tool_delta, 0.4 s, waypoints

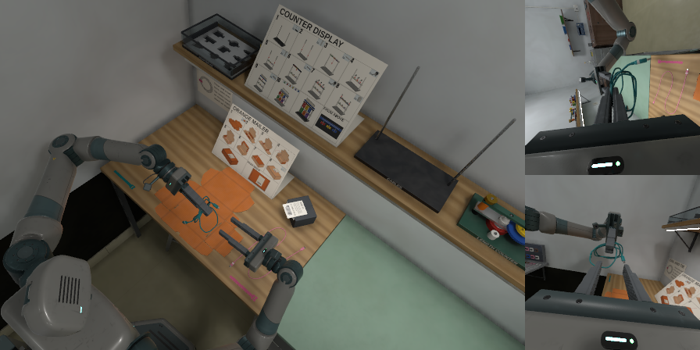R 2 1086 526, -80 0 60, 60 0 80, 51. L -72 1052 565, 74 38 -55, -30 93 22, 5. Base. Camera 2308, 9 82 57, 99 -11 0

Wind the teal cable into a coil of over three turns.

L500500500500500500495 B500500508
